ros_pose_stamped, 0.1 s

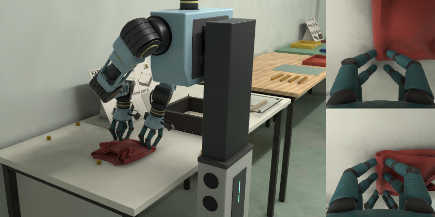R 270 -58 824, 24 11 -97, -1 99 11, 15, tips 18 -15 131, 19 17 131, -19 14 131, -19 -14 131. L 419 -57 820, 3 11 -99, 0 99 11, 18, tips 19 19 131, 19 -15 131, -19 -15 131, -19 14 131. Base. Camera -656 1149 1446, 55 -78 -30, -82 -58 0
right_pose: {position: {x: 0.2700, y: -0.0579, z: 0.8240}, orientation: {x: 0.001, y: 0.991, z: 0.053, w: 0.120}}
right_gripper: {position: 0.0152}
right_thumb: {thumb_x: 0.0184, thumb_y: -0.0147, thumb_z: 0.1314}
right_index: {index_x: 0.0186, index_y: 0.0168, index_z: 0.1311}
right_middle: {middle_x: -0.0186, middle_y: 0.0144, middle_z: 0.1311}
right_ring: {ring_x: -0.0186, ring_y: -0.0144, ring_z: 0.1313}
left_pose: {position: {x: 0.4187, y: -0.0571, z: 0.8195}, orientation: {x: 0.000, y: 0.998, z: 0.054, w: 0.017}}
left_gripper: {position: 0.0182}
left_thumb: {thumb_x: 0.0188, thumb_y: 0.0191, thumb_z: 0.1305}
left_index: {index_x: 0.0186, index_y: -0.0153, index_z: 0.1312}
left_middle: {middle_x: -0.0186, middle_y: -0.0154, middle_z: 0.1309}
left_ring: {ring_x: -0.0186, ring_y: 0.0142, ring_z: 0.1311}
base: {forward: 0.0000, left: 0.0000, turn_left: 0.000}

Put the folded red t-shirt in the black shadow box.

right_pose: {position: {x: 0.2702, y: -0.0543, z: 0.8221}, orientation: {x: 0.001, y: 0.991, z: 0.051, w: 0.122}}
right_gripper: {position: 0.0002}
right_thumb: {thumb_x: 0.0184, thumb_y: -0.0087, thumb_z: 0.1314}
right_index: {index_x: 0.0186, index_y: 0.0125, index_z: 0.1311}
right_middle: {middle_x: -0.0186, middle_y: 0.0094, middle_z: 0.1312}
right_ring: {ring_x: -0.0186, ring_y: -0.0089, ring_z: 0.1313}
left_pose: {position: {x: 0.4188, y: -0.0518, z: 0.8180}, orientation: {x: 0.000, y: 0.998, z: 0.052, w: 0.019}}
left_gripper: {position: 0.0149}
left_thumb: {thumb_x: 0.0189, thumb_y: 0.0204, thumb_z: 0.1312}
left_index: {index_x: 0.0186, index_y: -0.0098, index_z: 0.1312}
left_middle: {middle_x: -0.0186, middle_y: -0.0119, middle_z: 0.1309}
left_ring: {ring_x: -0.0186, ring_y: 0.0091, ring_z: 0.1311}
base: {forward: 0.0000, left: -0.0001, turn_left: 0.000}
